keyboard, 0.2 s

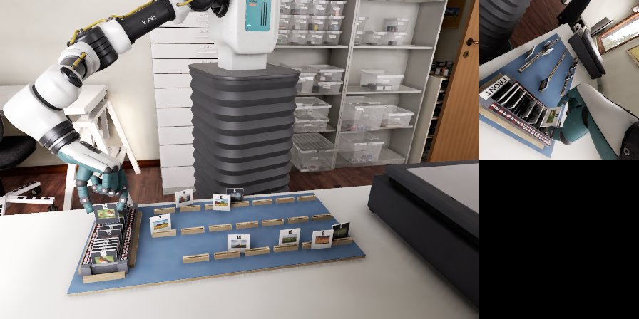R -265 346 556, 5 97 -25, 98 0 20, 28, tips 15 17 124, 15 74 125, 7 44 68, -10 41 61, -22 40 55. Base. Camera 460, 1 39 92, 100 -2 0

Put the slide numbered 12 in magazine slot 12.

> f10 w1 x15
